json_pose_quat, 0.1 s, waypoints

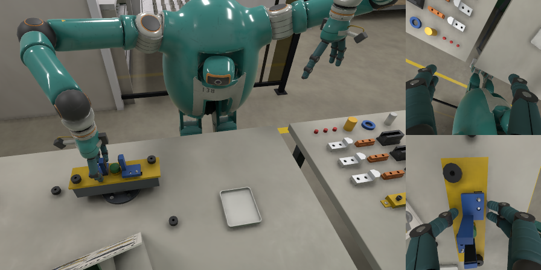R 407 -420 949, -3 0 -100, -100 -1 3, 52, tips 0 -36 145, 12 33 146, -12 32 146. L 300 270 1152, 1 0 -100, 42 -91 1, 126, tips 0 75 145, 12 -74 147, -12 -74 147. Base. Camera 918 -227 1548, -70 15 -70, 19 98 2
{"right": {"position": [0.407, -0.420, 0.949], "rotation": [0.011, 0.711, -0.703, -0.011], "gripper": 0.052, "thumb": [0.000, -0.036, 0.145], "index": [0.012, 0.033, 0.146], "middle": [-0.012, 0.032, 0.146]}, "left": {"position": [0.300, 0.270, 1.152], "rotation": [0.002, 0.977, 0.215, 0.005], "gripper": 0.126, "thumb": [0.000, 0.075, 0.145], "index": [0.012, -0.074, 0.147], "middle": [-0.012, -0.074, 0.147]}, "base": [0.000, 0.000, 0.000]}

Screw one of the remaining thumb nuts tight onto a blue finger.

{"right": {"position": [0.409, -0.418, 0.987], "gripper": 0.043, "thumb": [0.000, -0.031, 0.145], "index": [0.012, 0.029, 0.146], "middle": [-0.012, 0.028, 0.146]}}
